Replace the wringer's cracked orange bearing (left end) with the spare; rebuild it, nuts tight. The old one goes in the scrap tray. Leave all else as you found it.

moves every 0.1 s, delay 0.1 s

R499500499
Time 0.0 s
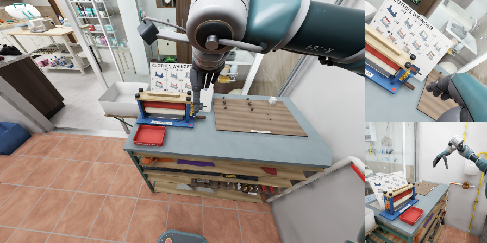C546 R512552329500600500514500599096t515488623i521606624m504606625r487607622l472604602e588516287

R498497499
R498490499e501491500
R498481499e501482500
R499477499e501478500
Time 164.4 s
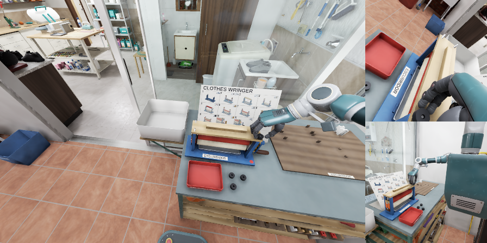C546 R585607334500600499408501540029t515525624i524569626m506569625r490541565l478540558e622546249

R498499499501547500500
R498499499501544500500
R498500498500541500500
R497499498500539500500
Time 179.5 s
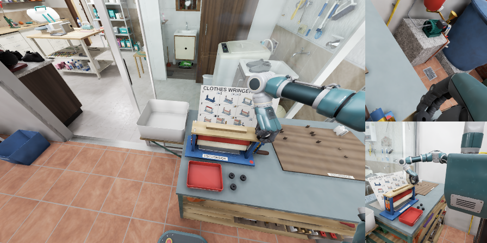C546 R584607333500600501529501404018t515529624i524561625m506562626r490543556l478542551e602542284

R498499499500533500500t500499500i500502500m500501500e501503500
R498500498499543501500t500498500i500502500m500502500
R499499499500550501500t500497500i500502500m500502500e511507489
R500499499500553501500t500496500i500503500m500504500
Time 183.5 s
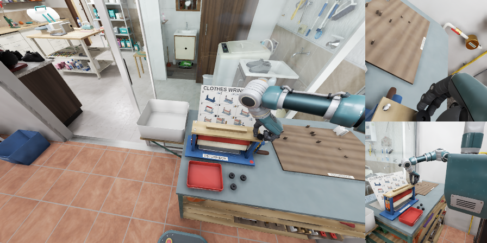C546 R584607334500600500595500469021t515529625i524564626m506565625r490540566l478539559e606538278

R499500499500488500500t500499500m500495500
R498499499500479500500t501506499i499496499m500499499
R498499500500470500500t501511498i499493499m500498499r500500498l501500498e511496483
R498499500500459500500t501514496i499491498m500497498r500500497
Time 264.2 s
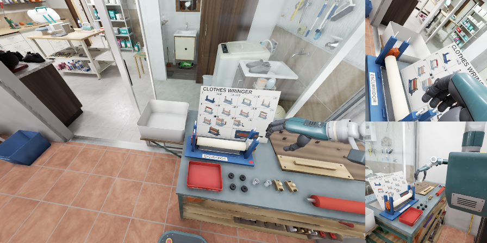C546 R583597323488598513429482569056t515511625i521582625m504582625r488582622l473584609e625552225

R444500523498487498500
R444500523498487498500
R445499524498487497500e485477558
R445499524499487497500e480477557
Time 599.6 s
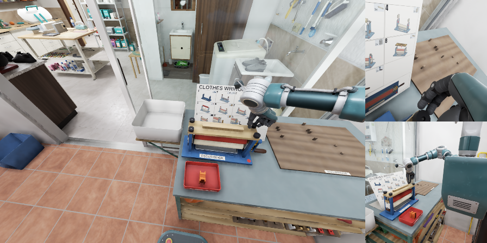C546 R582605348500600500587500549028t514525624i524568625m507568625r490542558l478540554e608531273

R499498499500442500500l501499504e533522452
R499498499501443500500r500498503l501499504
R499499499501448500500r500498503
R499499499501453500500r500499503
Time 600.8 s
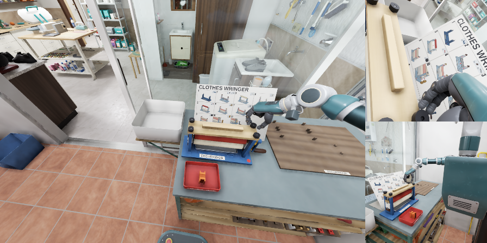C546 R581605348501600500422501562028t515525624i524568625m507568625r490540566l478539560e620551256

R498500499501446500500
R497500499500443500500
R498500499500442499500
R498500499500441499500
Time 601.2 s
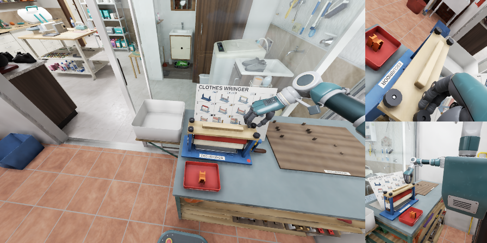C546 R581605348500600501401500488028t515525624i524568625m507568625r490540566l478539560e611554274

R498500499500441499500
R498500498500442498500
R499500498500443497500
R499499498500445497500
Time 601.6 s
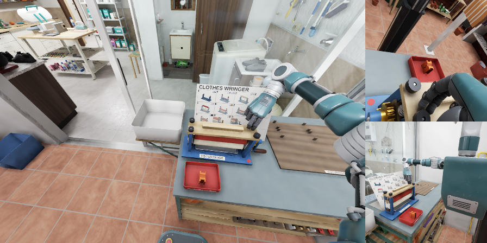C546 R581605347499600501441500419028t515525624i524568625m507568625r490540566l478539560e598554289

R499498499500451498500e471461522
R500497499500469498500
hold
hold
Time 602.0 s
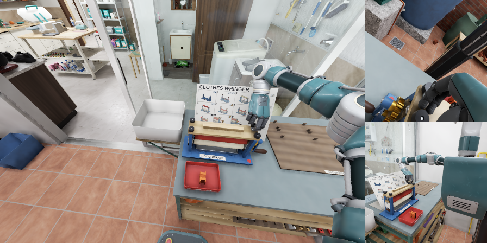C546 R582604347500600501484501401028t515525624i524568625m507568625r490540566l478539560e592544294

R501500499500500499500
hold
Rt500502500i500498500m499497500
Rt500504500i500496500m499495500
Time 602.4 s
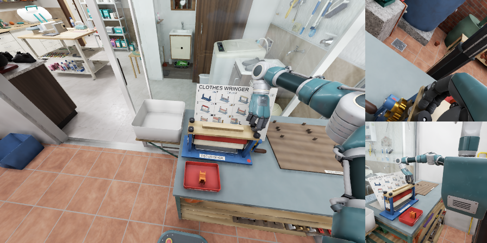C546 R582604347501600500484500401028t515526624i524568625m507568625r490540566l478539560e591544294

R499499499500501500500i500496500m500495500
R499500499500502500500t500504500i500496500m500495500
R499500498500504500500t500504500i500496500m500499500
R499500498500507500500t500499500i500496500
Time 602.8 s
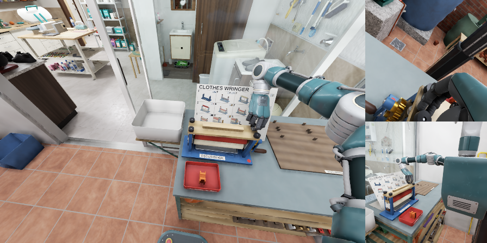C546 R582604347500600500481500402020t515529624i524563625m506564626r490540566l478539560e591544294

R499500499500512500500i500495500m500500499
R499500499500521500500t501504499i500499500m500497499
R499499499500531500500t501510498i499497499m500494498r500500498l501500498e509503494
R499499499500543500500t502515496i499495497m500492497r500500497
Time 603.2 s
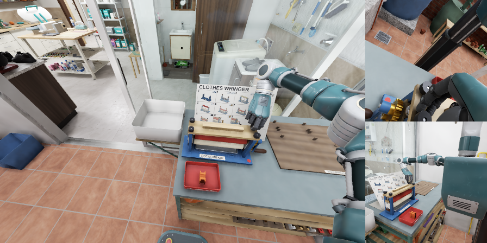C546 R582605347501600500454500411019t515529624i524562626m506564626r490540565l478539559e594546292

R499499499500552500500t501512497i499495498l501500497e527502475
R499499499501557501500t501512497i499494498m500491497r500500497
R499498499501558500500t501513497r500500497l501500497e535496461
R499498500501558500500i498493498
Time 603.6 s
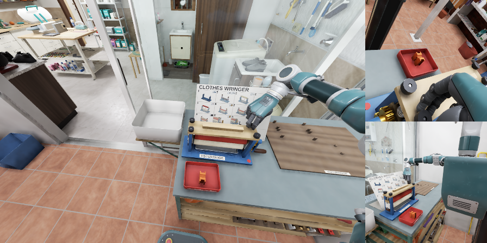C546 R582605347501600500405501468017t515531624i524562625m507565626r490540562l479539556e607545279

R499498500501558500500m499490496r500500497l500501498
R500498500501558501500t501512496l500500498e527494452
R500498500501557501500
R500497500502551500500r500501498l500501498
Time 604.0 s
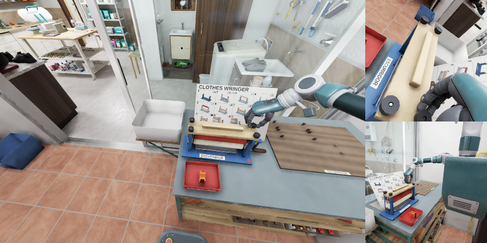C546 R581605348501600499412501548017t516531624i524562625m506564626r490540559l479539553e618542261

R500497500502545500500e509489472
R500498500501540499500
R500497500501537499500t499512497r500501499l500501499
R500498499501535499500e501491491
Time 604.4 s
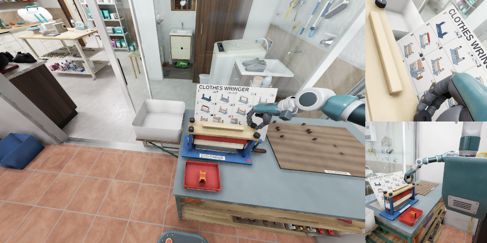C546 R581605348500600499454501589017t516531624i524562625m506564625r490541557l478541552e620537252

R500498499501534500500e502501495
R500498499500536500500m500492497r499501499l500501499e502509500
R500498499500539499500e500514508
R500498499501542499500e498516514
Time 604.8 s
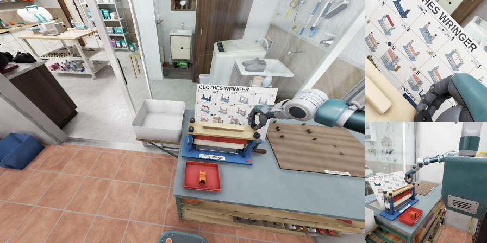C546 R581605347500600499504501600017t516531624i524562625m506564626r490542556l478542551e621539252

R500498499501548499500
R500499499500554499500
R500499499499557499500
R500499499499558500500t498513496i499493498r500501500e473492547
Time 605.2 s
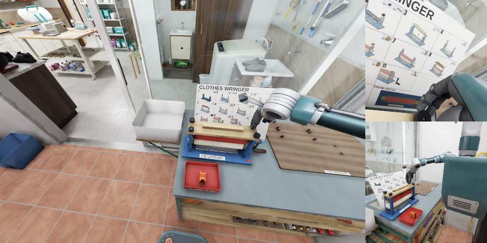C546 R582605348500600500570500572017t516530625i524562625m506563626r490542556l478542551e615540265

R500499499500558500500e469490546
R500499498500558499500e467492543
R500499498499558499500i499496499
R500500498499558500500e468499535
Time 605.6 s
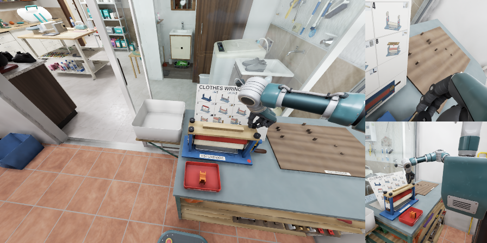C546 R582605348500600501600500497017t514529624i524561625m506563625r490543556l478542551e603538282

R499500497499558500500e467492530
R499500497499556500500e469491525
R499500498499544500500e476495518
R499499498500528500500
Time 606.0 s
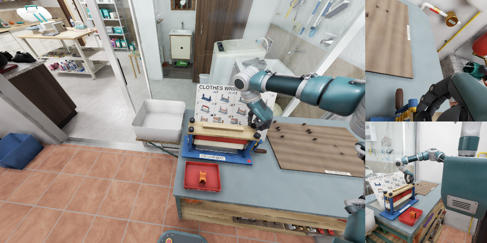C546 R582605347500600500571500429017t513530624i524561625m506563625r490543556l478542551e591535291

R498499497500519500500t502514496
R498500498500517500500
R497501498499516500500e489498507
R498501498500516500500e478479509
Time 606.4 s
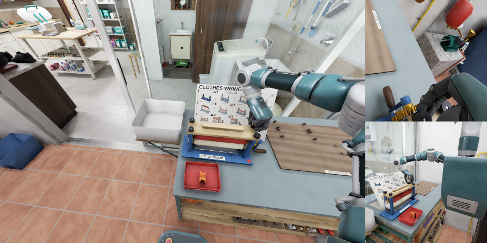C546 R582605347500600500550499413017t514529624i524561625m506563625r490543556l478542551e588535294

R498500498500515500500e475475508
R499499498501509500500
hold
R499500498
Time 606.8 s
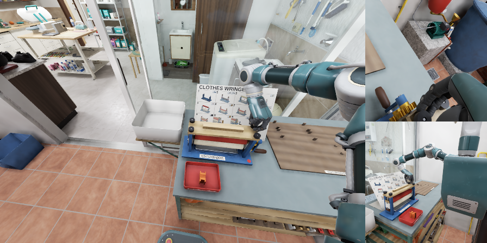C546 R582605347501600500537500407017t515530624i524561625m506563625r490543556l478542551e583528295

R499500498500500500500
R498500499500498500500t500509497i499497499m500495498
R498500499500493500500t500502500i500499500m500499500
R498500498500485500500t500499500i500501500m500501500e497495500
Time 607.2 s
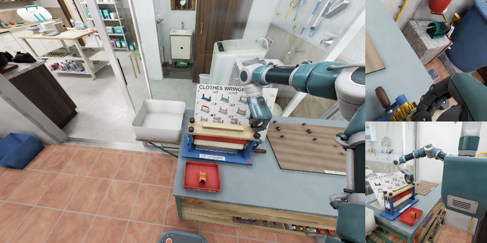C546 R582605347501600500540500409018t515529624i524561625m506563625r490543556l478542551e583528295

R499500498500475500500t500498500i500502500m500501500
R499500499500465500500t499498500i500502500m500502500e509495492
R499499499500454500500t499498500i500503500m500503500e521500486
R500499499500447500500t499496500i500504500m500504500e528501480
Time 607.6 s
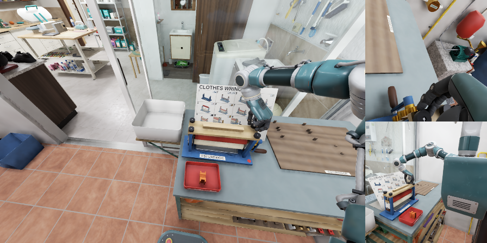C546 R582605347500600500578500437023t515526625i524564625m506565626r490543556l478542551e587525292

R499499499501444500500t500497500e533506476
R498499499501444500500t500499500i500503500r500498503l501498502e537511472
R498498499501444499500r500497504l500499502e539516468
R499499499501443499500r500498506l500499504
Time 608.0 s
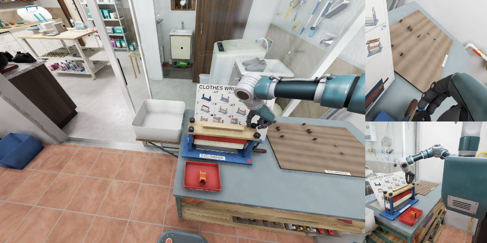C546 R582605347500600500599500513029t515524625i524568625m506568626r490541558l478541552e601529281

R499499499501443500500r500500504l500499503e538520458
R499498499501444500500t500501500r500500503l501498504
R500499499501444500500r500500502l501498503
R500499499501445500500i499501500r500500502l501499504e523512457
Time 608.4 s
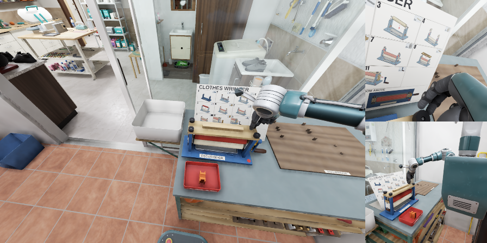C546 R581605348500600500559500581028t515525625i524568625m506568626r490540563l479539557e615536263

R500499499501450500500r500500502l500500502
R499499500501456500500r500500502l500500502
R499500500500460500500
R500500500500462500500r500500501
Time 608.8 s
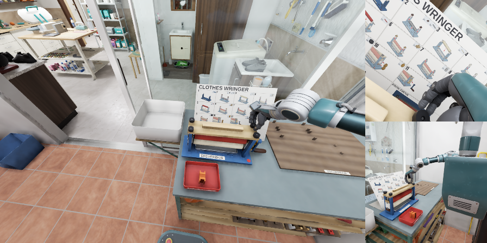C546 R581605348501600500497500600029t515525625i523569625m506568626r490540565l478539559e620539252

R500499500500463501500
R500499500501463501500e503517499
R500500500501462500500e501523507
R500500499500461500500e499526512
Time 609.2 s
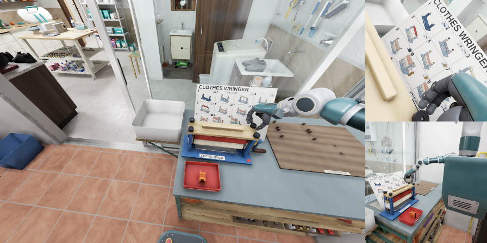C546 R582605348501600500447500584029t515525625i523569625m506568626r490540566l478539559e621545252

R499500499500458500500
R498500499500452500500
R498500499500447500500
R497500499500444500500e477505547
